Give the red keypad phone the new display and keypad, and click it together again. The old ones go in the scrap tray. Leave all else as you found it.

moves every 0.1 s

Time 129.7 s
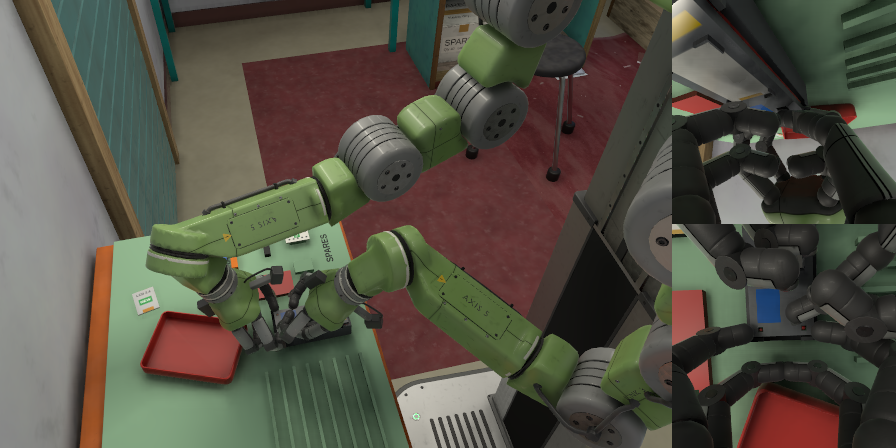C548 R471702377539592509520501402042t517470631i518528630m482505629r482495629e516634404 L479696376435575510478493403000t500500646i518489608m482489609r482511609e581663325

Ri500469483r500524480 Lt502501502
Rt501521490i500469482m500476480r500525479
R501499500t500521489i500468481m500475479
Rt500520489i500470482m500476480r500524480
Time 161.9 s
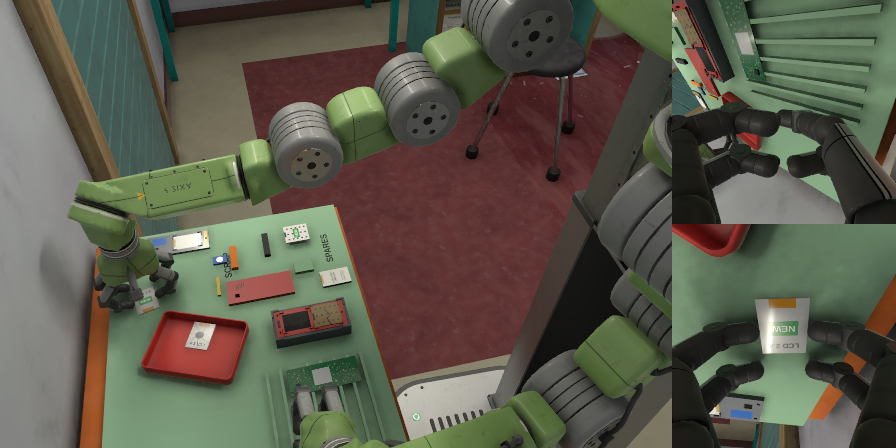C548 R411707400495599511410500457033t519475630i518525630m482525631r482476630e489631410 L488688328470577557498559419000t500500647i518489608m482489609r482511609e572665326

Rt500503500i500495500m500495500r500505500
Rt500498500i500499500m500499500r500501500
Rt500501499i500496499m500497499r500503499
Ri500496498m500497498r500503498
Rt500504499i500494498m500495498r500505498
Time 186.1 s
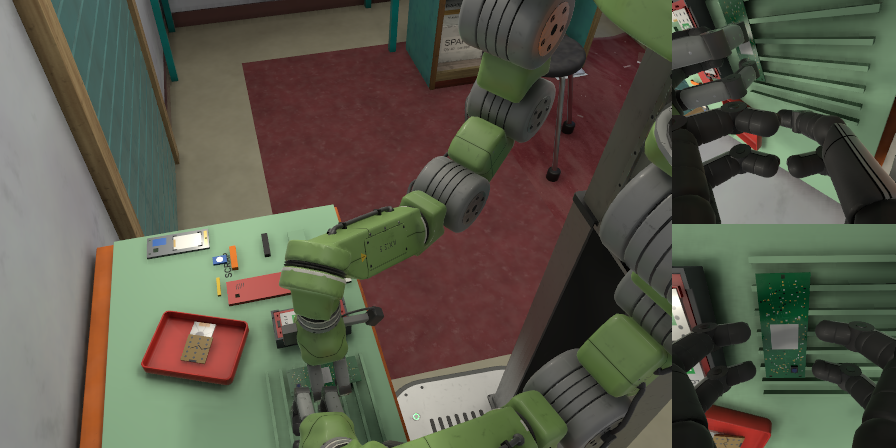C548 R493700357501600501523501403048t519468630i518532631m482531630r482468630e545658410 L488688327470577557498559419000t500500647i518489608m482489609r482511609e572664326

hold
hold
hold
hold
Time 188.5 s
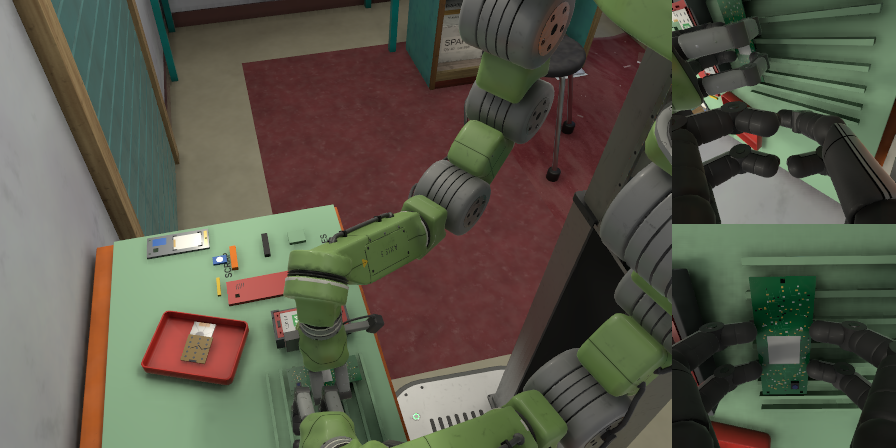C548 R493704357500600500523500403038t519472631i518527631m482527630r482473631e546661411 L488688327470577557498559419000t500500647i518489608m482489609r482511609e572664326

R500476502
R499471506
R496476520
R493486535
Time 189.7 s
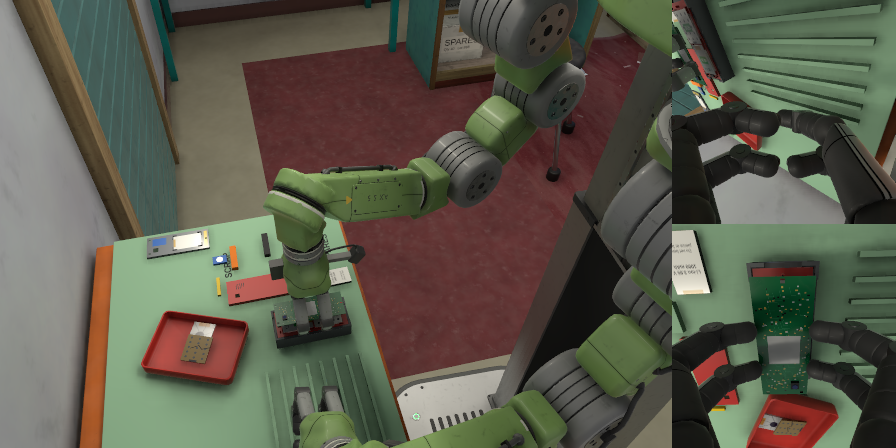C548 R487694381500600500521500402038t519472631i518527631m482527630r482473631e551653420 L488688328470577557498559419000t500500647i518489608m482489609r482511609e572664326

hold
R501505500
R501511500500499501500
R500512500
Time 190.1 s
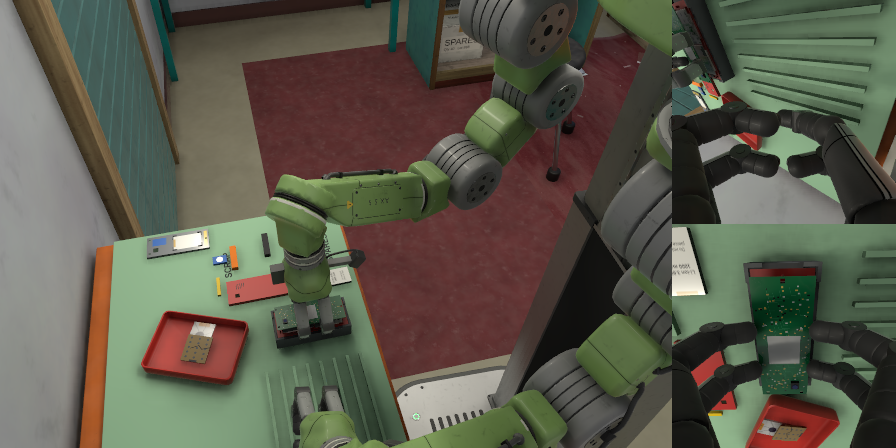C548 R487698381500600500522500402038t519472631i518527631m482527630r482473631e551655420 L488688328470577557498559419000t500500647i518489608m482489609r482511609e572664326

R501509500
R501506501
R501503501
R501501500
R502502500
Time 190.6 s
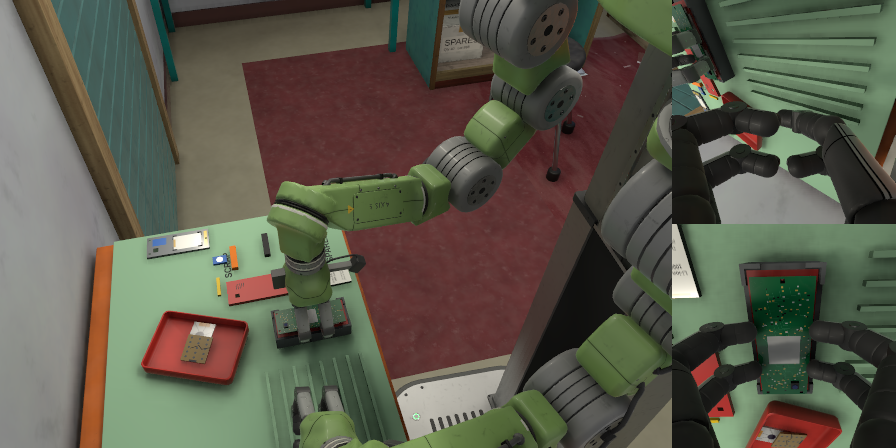C548 R487700381499600500522500402038t519472631i518527630m482527630r482473630e551657420 L488688328470577557498559419000t500500647i518489608m482489609r482511609e572664326

R502502501
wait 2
R501500500t500502499i500496499m500496499r500504499
Rt500501500i500499500m500499500r500501500
Rt500499500i500501500m500501500r500499500
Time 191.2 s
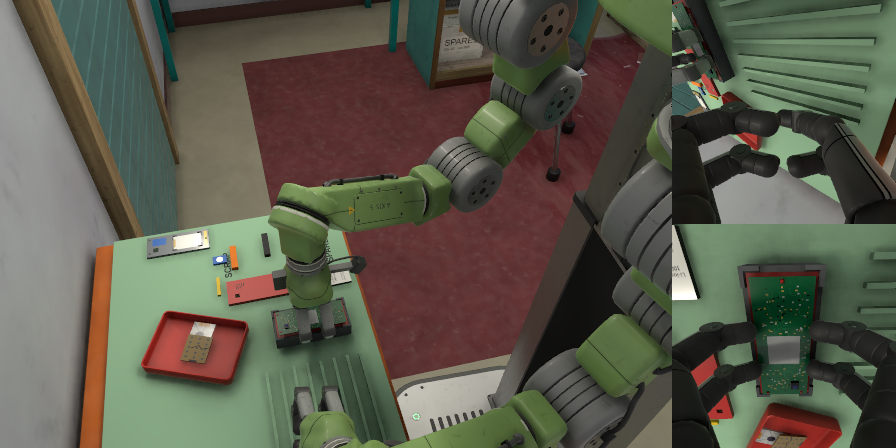C548 R488700381499600500522500402039t519472631i518527631m482527630r482473631e552657420 L488688328470577557498559419000t500500647i518489608m482489609r482511609e572664326

Rt500498500i500502500m500502500
R500500501t500497500i500503500m500503500r500497500
Rt500497500i500503500m500503500r500497500
Rt500497500i500504500m500504500r500496500
hold
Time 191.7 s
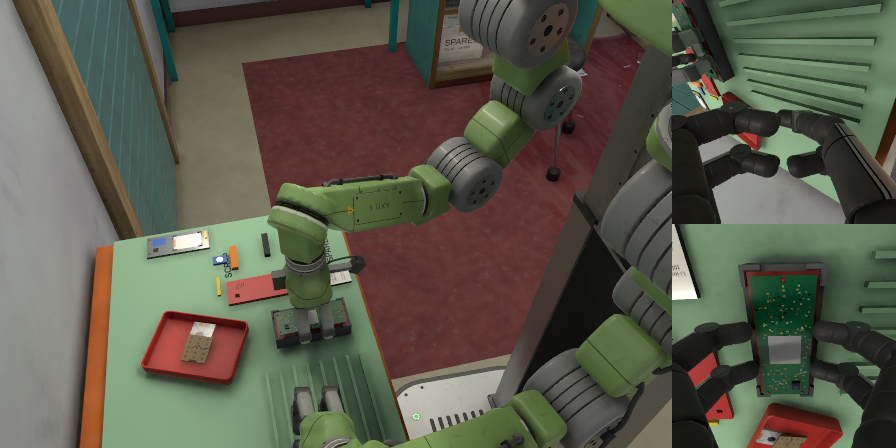C548 R487701381499600500522500402045t519469631i518530631m482530630r482470631e552657420 L488688328470577557498559419000t500500647i518489608m482489609r482511609e572664326

hold
hold
R501494500t500499501i500501501m500501501r500499501
R499490502
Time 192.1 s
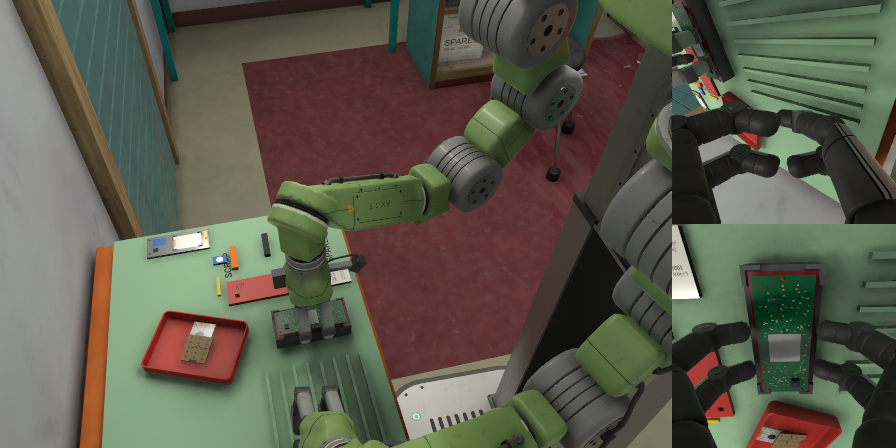C548 R487699381499600500522500402049t519467631i518533631m482532631r482468631e551657420 L488688328470577557498559419000t500500647i518489608m482489609r482511609e572664326

R488491510i500501501m500501501r500499501
R475495519
R465497526
R460499530
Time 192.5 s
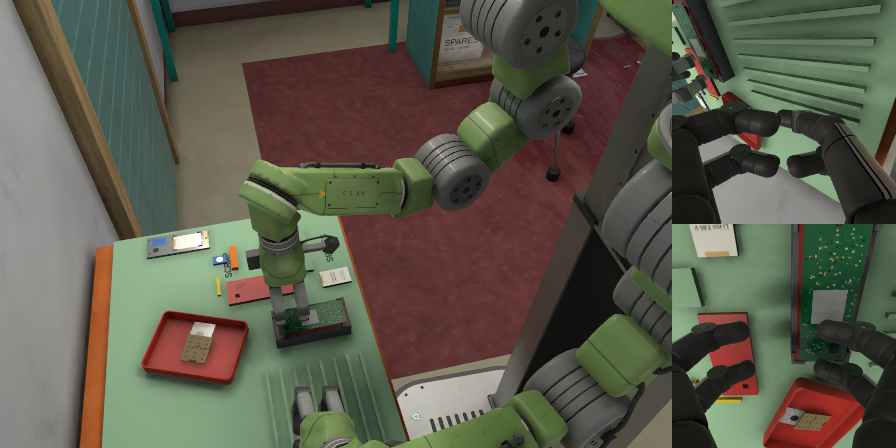C548 R475697390500600499522500402050t519467632i518533632m482533632r482467632e546654419 L488688327470577557498559419000t500500647i518489608m482489609r482511609e572664326

R459499531
R459499531
R459499531501501501500
R459499530
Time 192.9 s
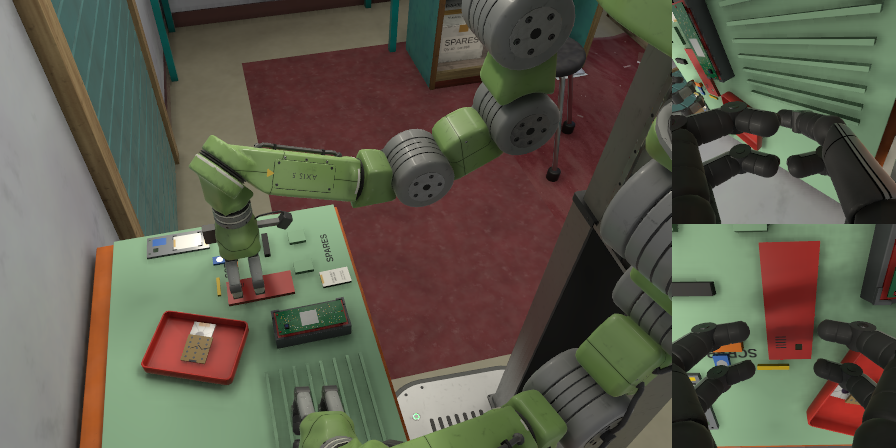C548 R457697403500600500521500402050t519467632i518533632m482533632r482467632e532652419 L488688328470577557498559419000t500500647i518489608m482489609r482511609e572664326

R459499530
R458499531
R458499531
R458499530
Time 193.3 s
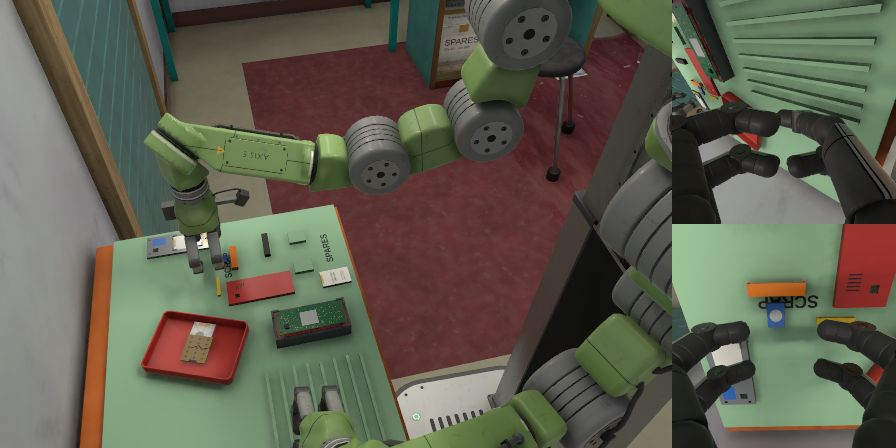C548 R438697417500600500521500402050t519467632i518533632m482533632r482467632e516647422 L488688328470577557498559419000t500500647i518489608m482489609r482511609e572664326

R459499530500501501500
R461500529
R471506522
R482511513
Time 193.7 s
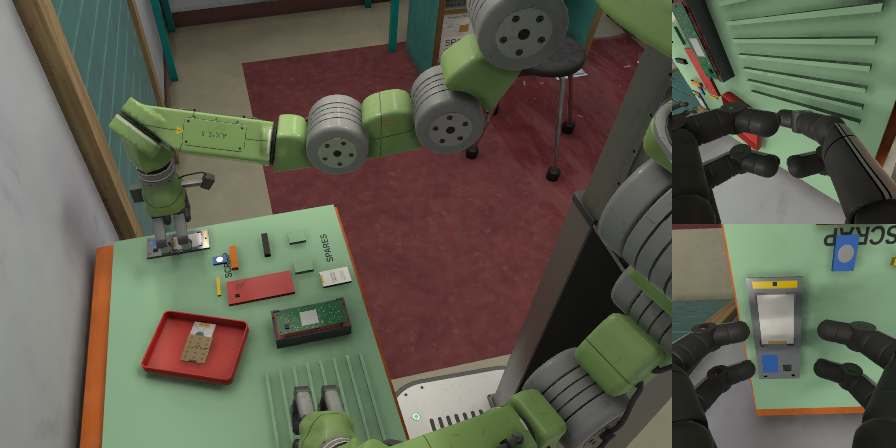C548 R424698427501600500521499402050t519467632i518533632m482533632r482467632e501640426 L488688328470577557498559419000t500500647i518489608m482489609r482511609e572664326

R493508505
R499502500
hold
hold
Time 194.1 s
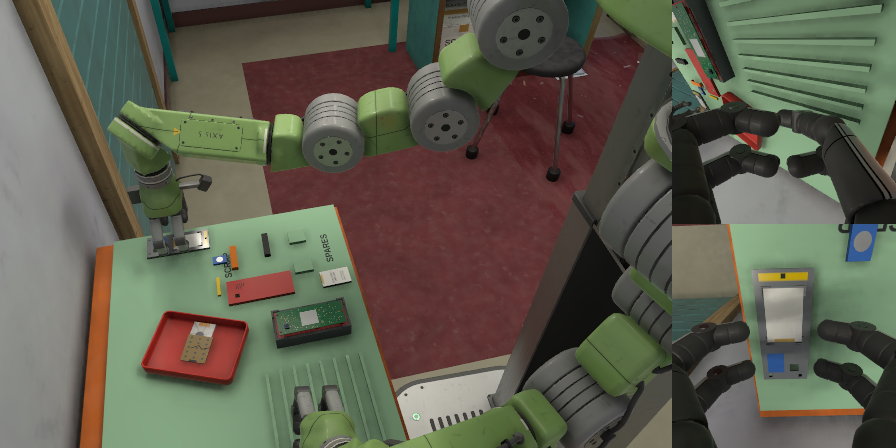C548 R422701429500600500520500402050t519467632i518533632m482533632r482467632e499640427 L488688328470577557498559419000t500500647i518489608m482489609r482511609e572664326

hold
hold
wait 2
R501499499
hold
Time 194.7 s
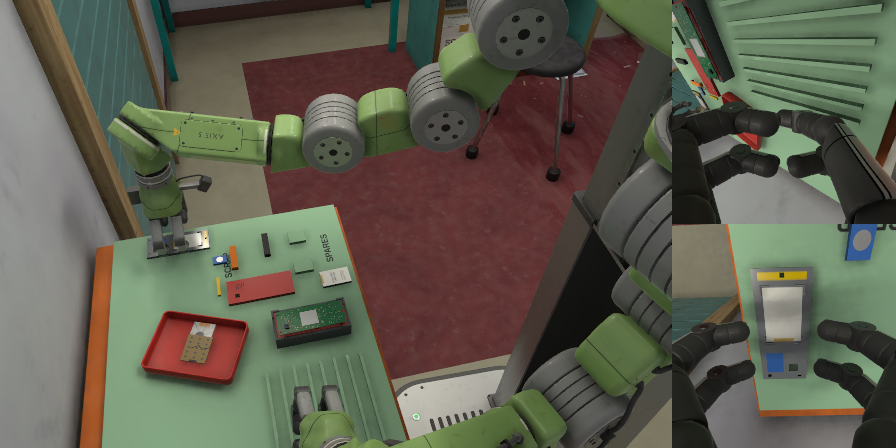C548 R422701428500600500521500402050t519467632i518533632m482533632r482467632e499640427 L488688328470577557498559419000t500500647i518489608m482489609r482511609e572664326

hold
hold
R501507501
R502514501
R502514500
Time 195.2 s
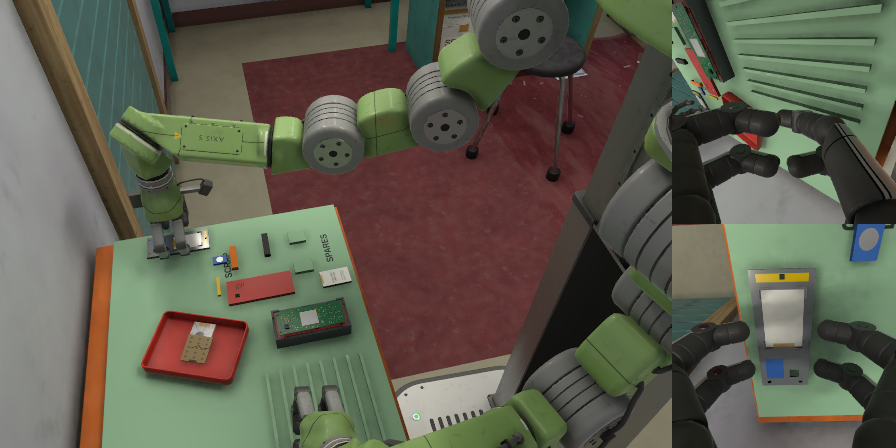C548 R422704429500600500520500402050t519467632i518533632m482533632r482467632e499641427 L488688328470577557498559419000t500500647i518489608m482489609r482511609e572664326

R501509500
R501504500
hold
hold
Rt500503499i500497499m500497499r500503499
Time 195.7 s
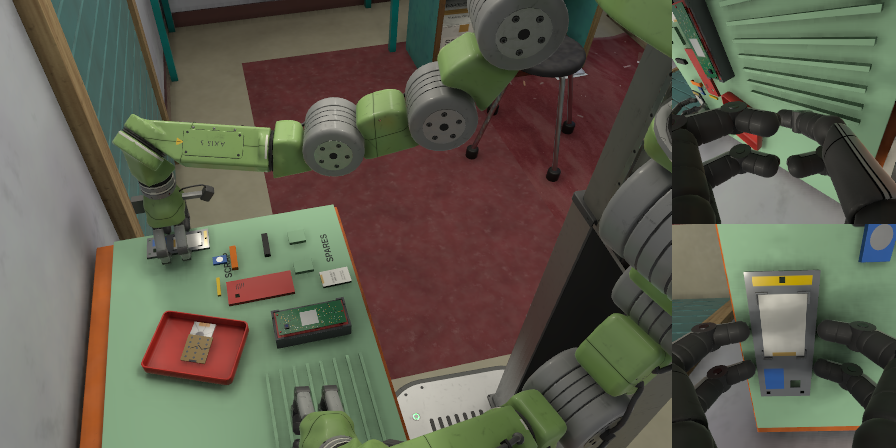C548 R422707429500600500520500402050t519467632i518533632m482533632r482467632e499642427 L488688328470577557498559419000t500500647i518489608m482489609r482511609e572664326

Rt500506499i500495499m500495499r500505499
Rt500505499i500495499m500495499r500505499
Ri500495500m500495500r500505500
Rt500504499i500497499m500498499r500502499
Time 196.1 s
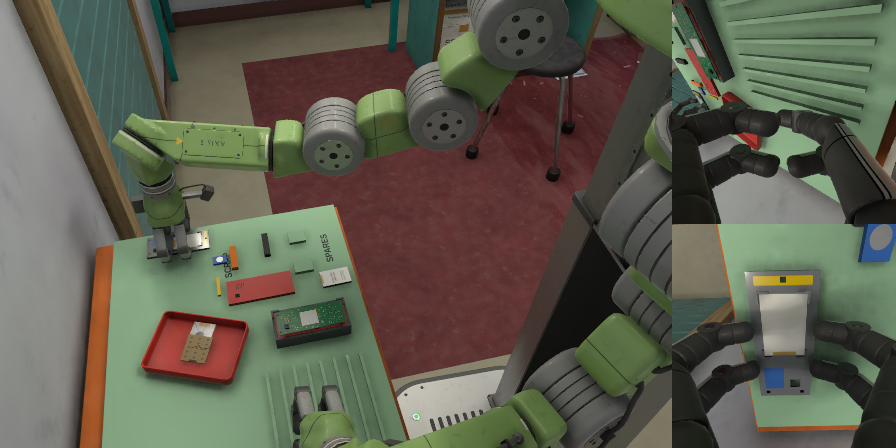C548 R422707429500600500521500402043t519471631i518530631m482529631r482471631e499642427 L488688328470577557498559419000t500500647i518489608m482489609r482511609e572664326

Rt500506498i500495498m500495498r500505498
R502500500501500499500
hold
R501500500500500500500i500494498m500494498
hold
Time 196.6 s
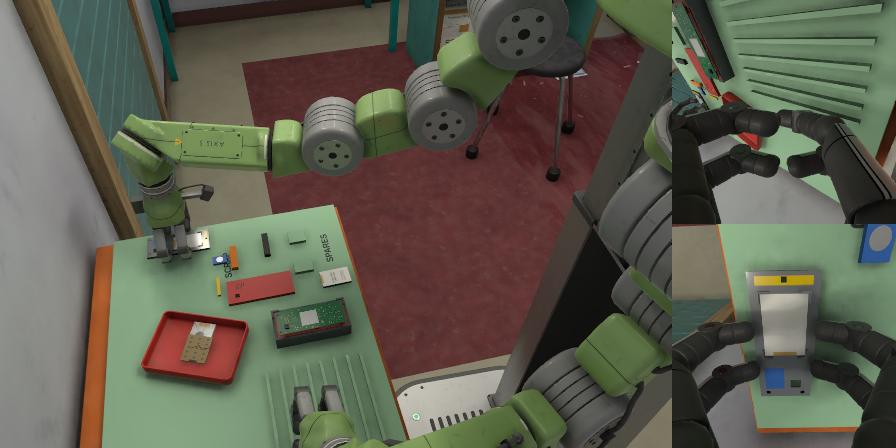C548 R422707429500600500520500402043t519471631i518530631m482530630r482471630e499641427 L488688328470577557498559419000t500500647i518489608m482489609r482511609e572664326

hold
R501492500
R502482499
R505470496
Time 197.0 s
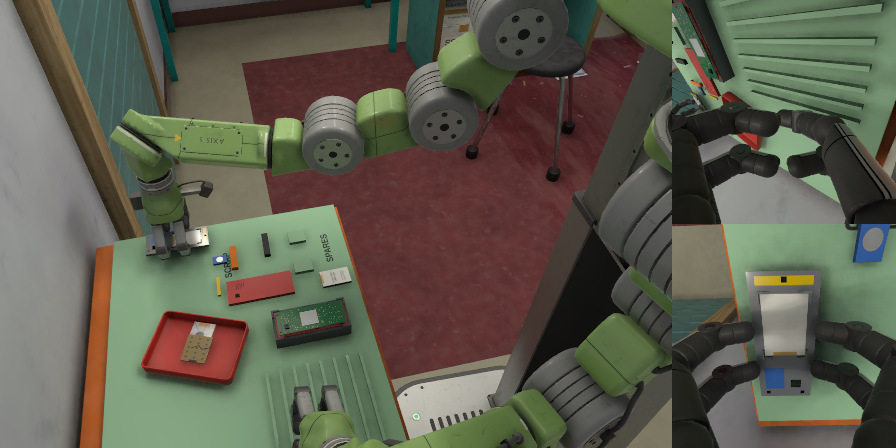C548 R422703429500600500520500402043t519471631i518530631m482530631r482471630e500641427 L488688328470577557498559419000t500500647i518489608m482489609r482511609e572664326

R513465492
R526474482
R539489472
R545497468
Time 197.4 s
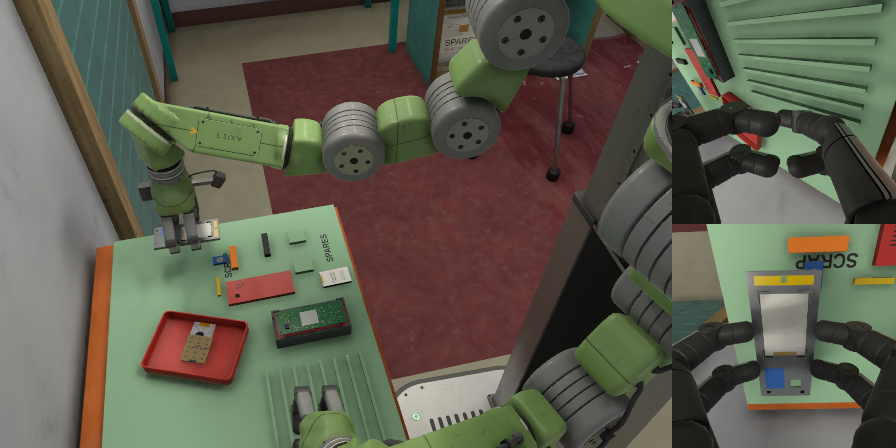C548 R432693421499600500521500402043t519471631i518530631m482530631r482471630e509643424 L488688328470577557498559419000t500500647i518489608m482489609r482511609e572664326

R546499468
R545500468
R545500468
R545500468
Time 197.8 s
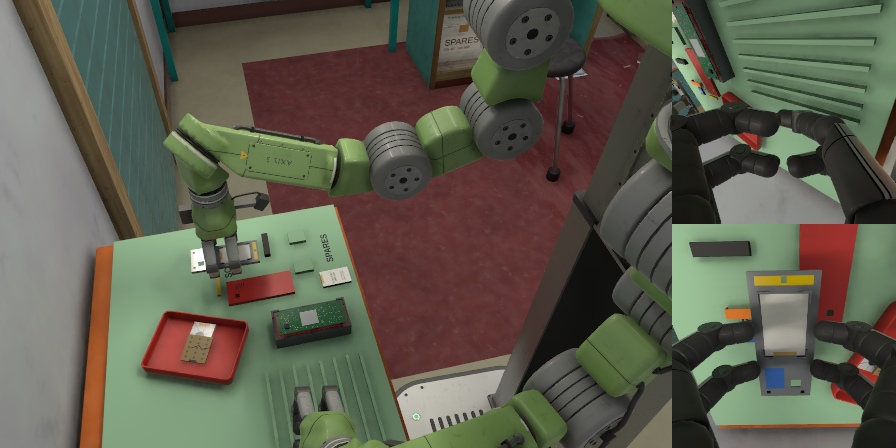C548 R452693407499600501520501402043t519471631i518530631m482530631r482471630e526649420 L488688328470577557498559419000t500500647i518489608m482489609r482511609e572664326

R546500467
R546501467
R545501468500499499500
R545500468
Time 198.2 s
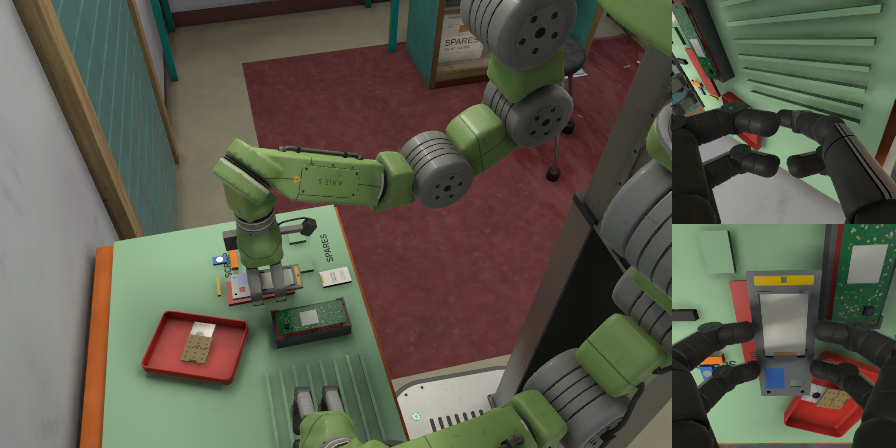C548 R469693394499600501521501402043t519471631i518530631m482530631r482471630e541652418 L488688328470577557498559419000t500500647i518489608m482489609r482511609e572664326

R544500470
R537502475
R526504482
R514503490
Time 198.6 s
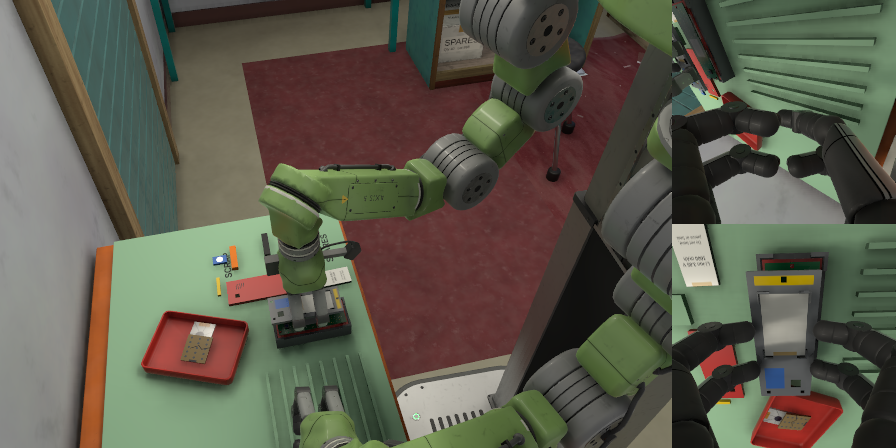C548 R487694382499600501521501402043t519471631i518530631m482530631r482471630e550654419 L488688328470577557498559419000t500500647i518489608m482489609r482511609e572664326

R505501497
hold
hold
R500505501499499499500
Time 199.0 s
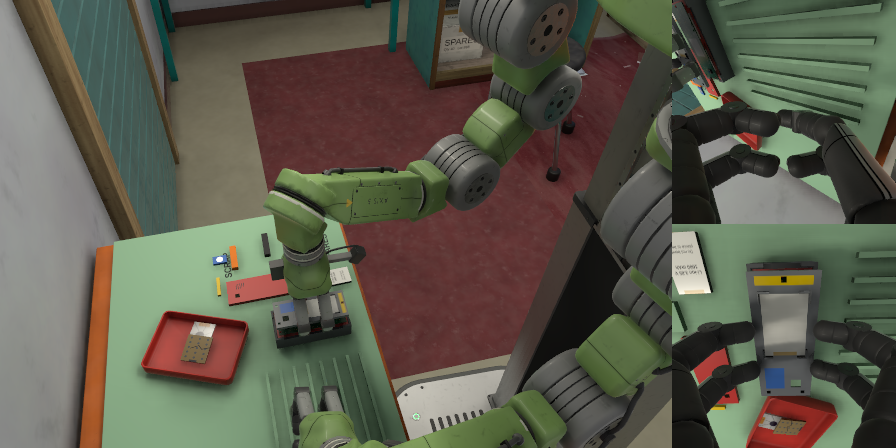C548 R488694381500600501521501402043t519471631i518530631m482530631r482471630e550655419 L488688328470577557498559419000t500500647i518489608m482489609r482511609e572664326

R499510501
R500511501499500500500
R500509501
R501506501
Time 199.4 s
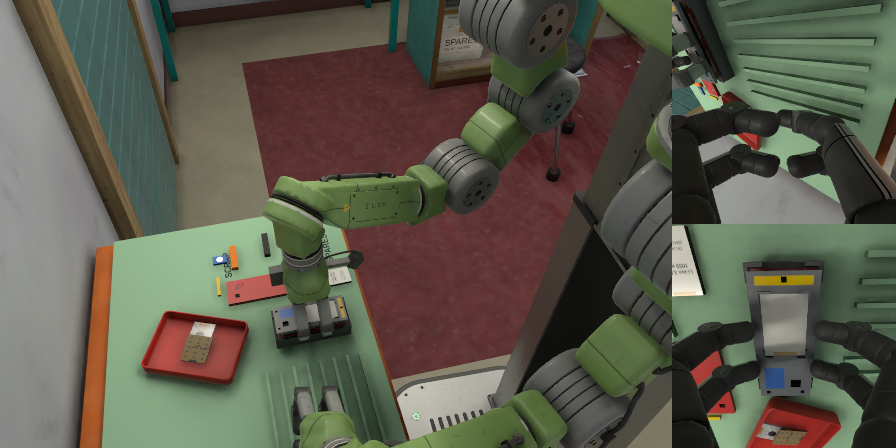C548 R487698381501600499522499402043t519471631i518530631m482530631r482471630e550657420 L488688328470577557498559419000t500500647i518489608m482489609r482511609e572664326

R501504500
R502502500
hold
R502500501
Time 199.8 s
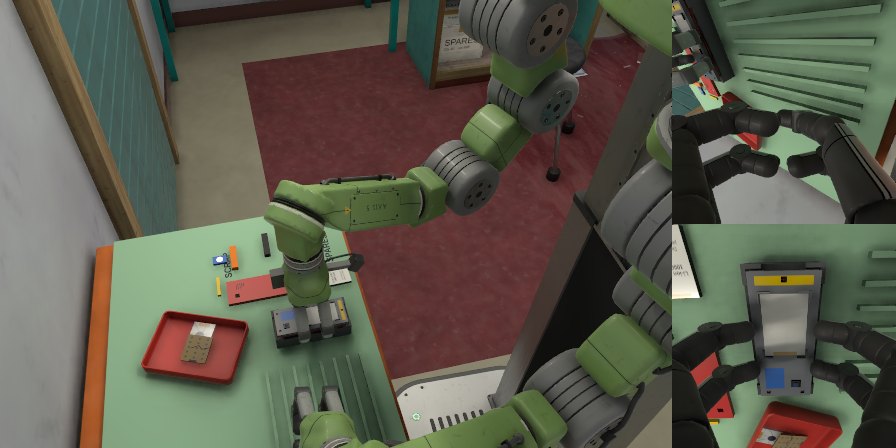C548 R487700381501600499522499402043t519471631i518530631m482530631r482471630e550658420 L488688328470577557498559419000t500500647i518489608m482489609r482511609e572664326

R502500501
hold
R501500500
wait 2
R500500501
Rt500506497m500495499r500504499
R501501501
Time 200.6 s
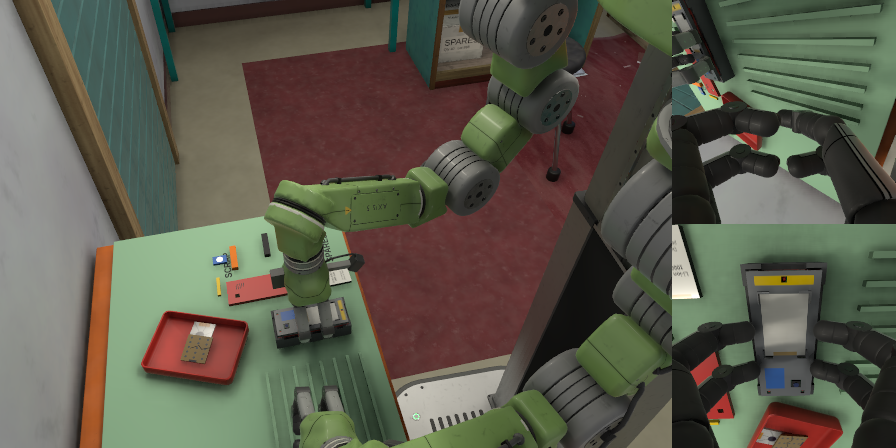C548 R487700381501600499522499402043t519471631i518530631m482530631r482471630e550658420 L488688328470577557498559419000t500500647i518489608m482489609r482511609e572664326

R501503500
R501505500
R501507501
R501509501
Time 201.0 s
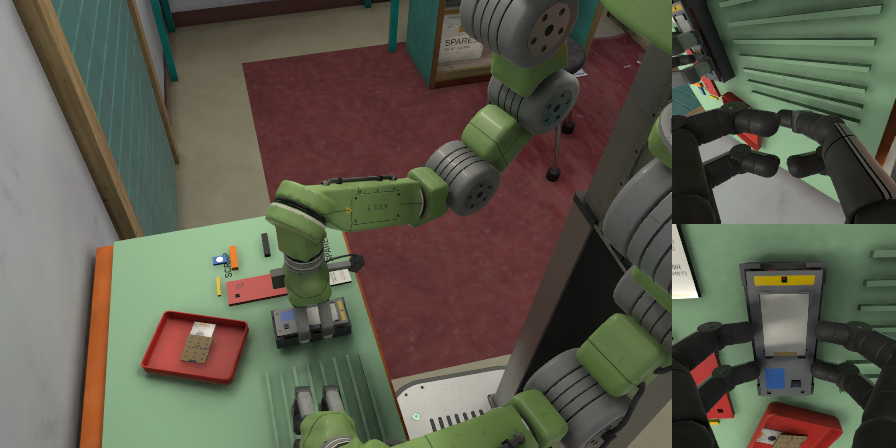C548 R487700381500600499522499402043t519471630i518530630m482530630r482472630e551659420 L488688328470577557498559419000t500500647i518489608m482489609r482511609e572664326

R501510501
R501512501
R501514501t500506500m500494499
R501515501
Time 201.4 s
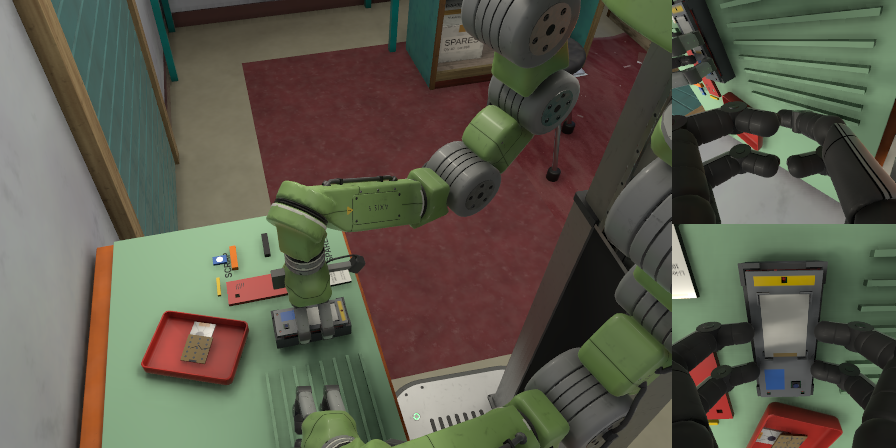C548 R487700381499600498522499402044t519471629i518530629m482530629r482471629e551659420 L489688328470577557498559419000t500500647i518489608m482489609r482511609e572664326

hold
R501512501
R501507501
R501502501
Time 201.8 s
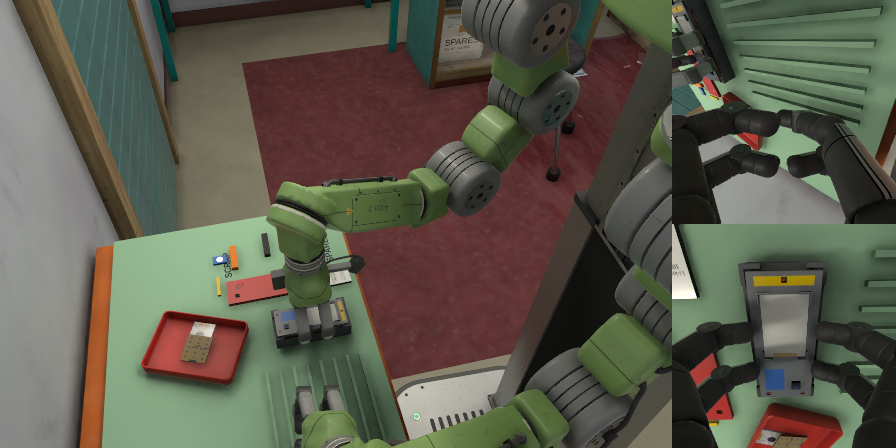C548 R487701381500600499522499402043t519471630i518530629m482530629r482471629e550659420 L489688328470577557498559419000t500500647i518489608m482489609r482511609e572664326

R501499501
R501497501
hold
R501498500
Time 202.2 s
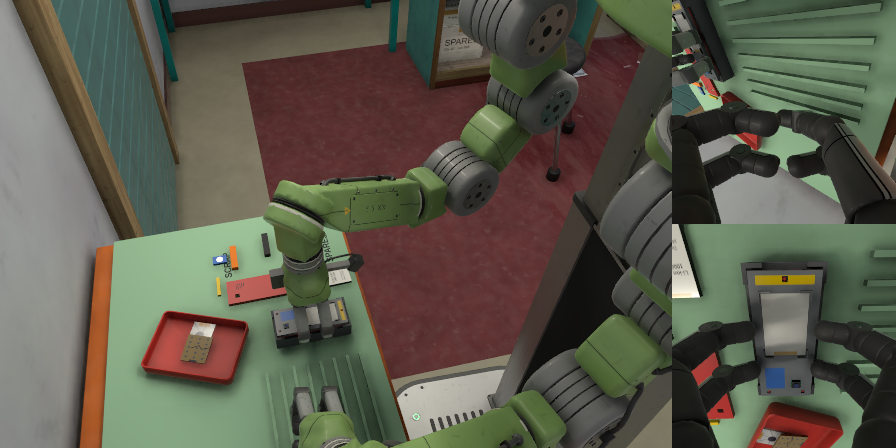C548 R487700381501600499522499402043t519472631i518530631m482530630r482472630e550658420 L488688327470577557498559419000t500500647i518489608m482489609r482511609e572664326

hold
hold
hold
R501500500i500493498r500505498
R501501500t500504498i500495498m500495498r500504498
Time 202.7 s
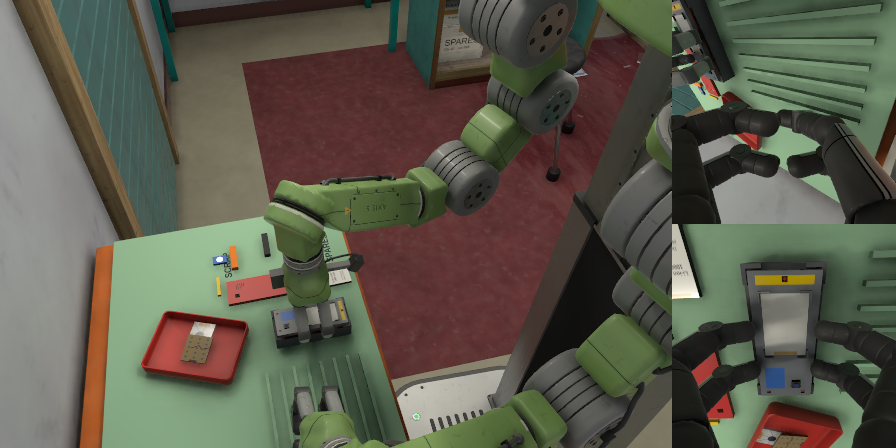C548 R487700381501600499522499402043t519471631i518530631m482530630r482472630e550658420 L488688328470577557498559419000t500500647i518489608m482489609r482511609e572664326

Rt500501500i500498500m500498500r500501500
Rt500499500i500501500m500501500r500499500
R501500501t500498500i500502500m500502500r500498500
Rt500498500i500503501m500503501r500497500
Rt500496502i500504504m500504504r500495503
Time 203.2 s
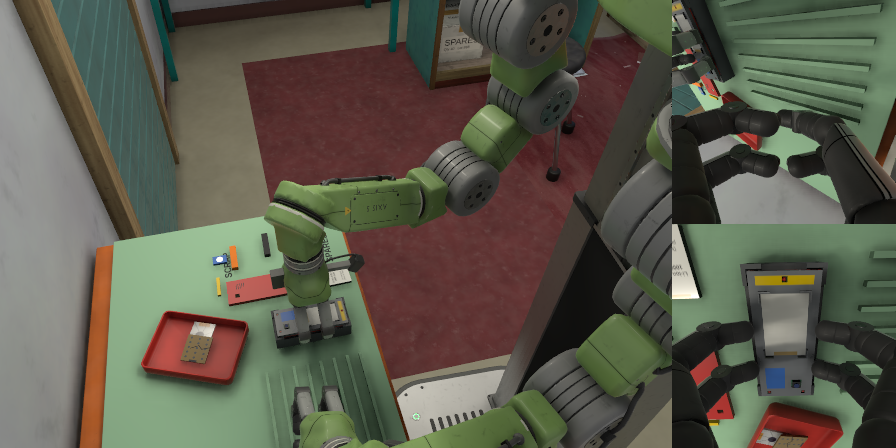C548 R487700381501600499522499402046t519470631i518532631m482531631r482470631e550658420 L488688328470577557498559419000t500500647i518489608m482489609r482511609e572664326

Rt500496502i500502503m500503503
Ri500501501
Rt499498502i500502502m500502502r500497503
R501499500t499498502
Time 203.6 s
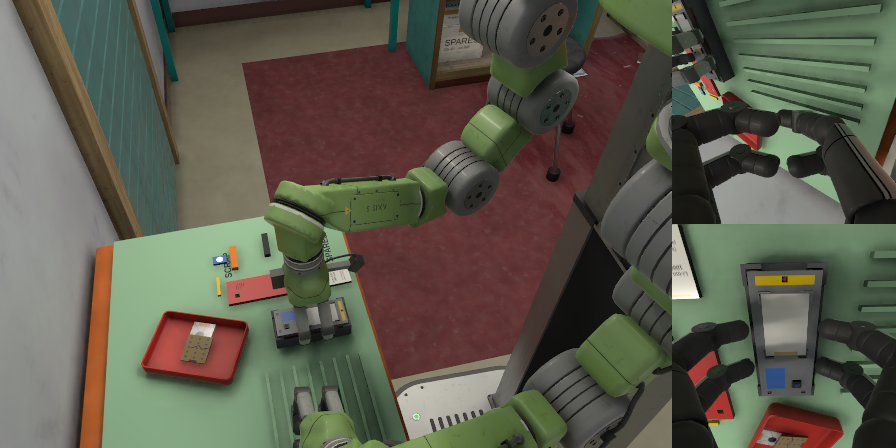C548 R487700381501600499522499402054t519466634i518535634m482535635r482465635e550658420 L488688328470577557498559419000t500500647i518489608m482489609r482511609e572664326

R501498500t500498502m500501502
Ri500500501
hold
hold
hold
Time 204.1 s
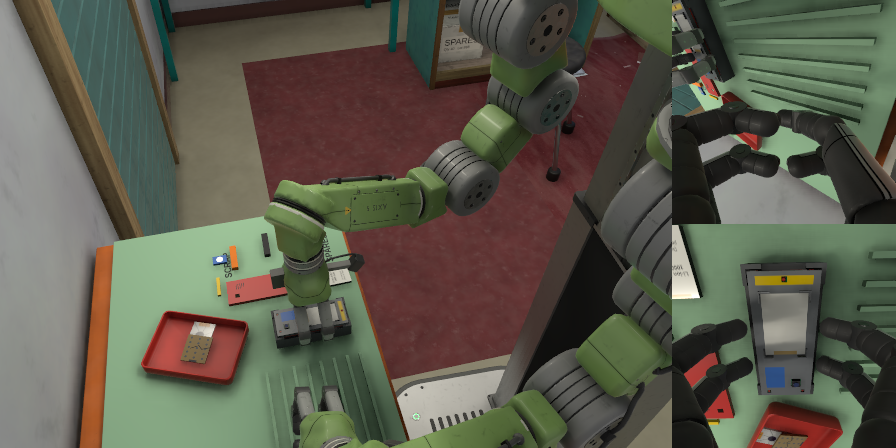C548 R487700381501600499522499402056t519464636i518536636m482536636r482464636e550658420 L488688328470577557498559419000t500500647i518489608m482489609r482511609e572664326

R501496501
R500491501t500502497i500497496m500497496r500503496
R499486501t500509495i500492495m500492495r500509495
R496484504t500512495i500488495m500488495r500512495
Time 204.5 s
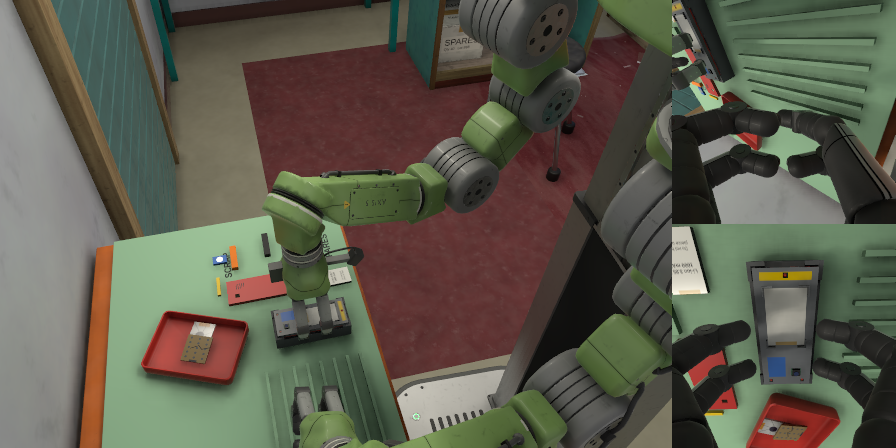C548 R487695381501600499522499402045t519470632i518531632m482531632r482469632e550656419 L488688328470577557498559419000t500500647i518489608m482489609r482511609e572664326

R482489514500500501500i500489498m500489498r500511498
R468496525500500502500i500494499m500494499r500506499
R460499531500500502500i500495500m500495500r500505500
R458500532500500503500t500505500i500496500m500496500r500504500
